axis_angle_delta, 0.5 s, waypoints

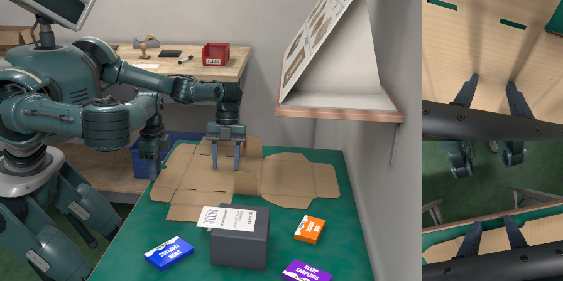R 319 -53 15, -1 10 -100, -1 100 10, 40. L 510 10 17, 1 -27 -96, 100 0 0, 50. Base. Camera 629 -1094 568, -13 91 -39, 99 14 -1

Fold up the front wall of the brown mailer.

right position: 0.3 0.0 0.7; rotation: -0.03 -1.00 0.08 19.1
left position: 0.0 0.0 -1.3; rotation: 0.92 0.09 -0.37 0.4; gripper: 5.0
base: 0.0 0.0 0.0
